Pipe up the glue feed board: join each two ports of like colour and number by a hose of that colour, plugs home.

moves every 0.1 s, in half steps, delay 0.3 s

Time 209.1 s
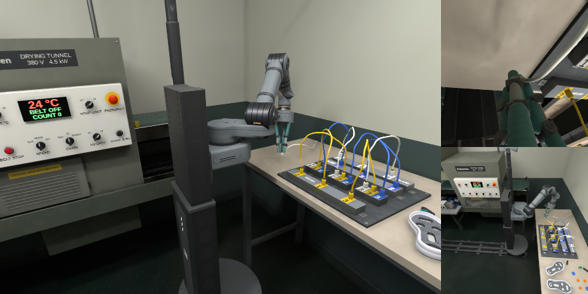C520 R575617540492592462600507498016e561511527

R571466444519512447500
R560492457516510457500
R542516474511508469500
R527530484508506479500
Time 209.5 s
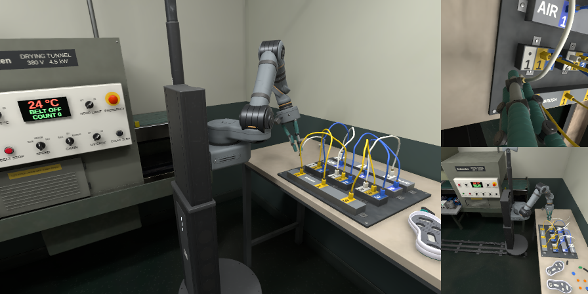C520 R592609525531592475592464484016e549500505

R515530493507504487500
R508522497
hold
R502502500
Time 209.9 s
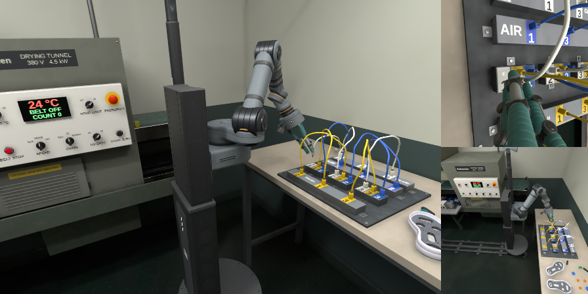C520 R601610518551584481580445474016e545502500

Re494506495
hold
R498500500500500498500
R500500500
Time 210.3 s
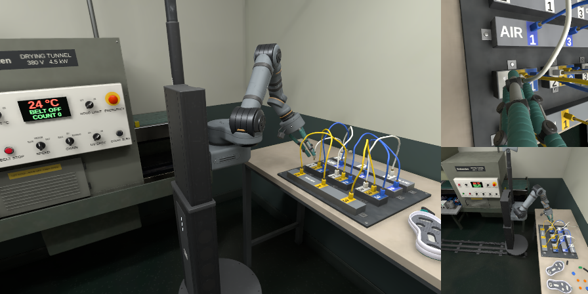C520 R602613518553583482578444473016e545504501

hold
hold
hold
R500512500502500500500
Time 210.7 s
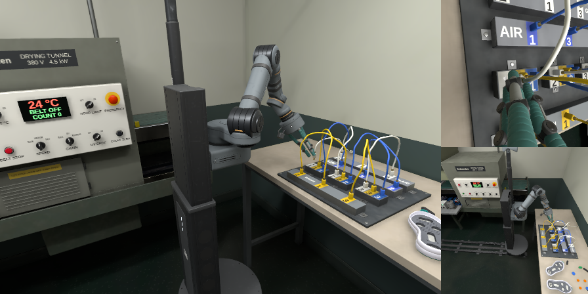C520 R602613518554582482577443472016e544505500

R500524500506500501500
R500526498
R500520498
R500520500
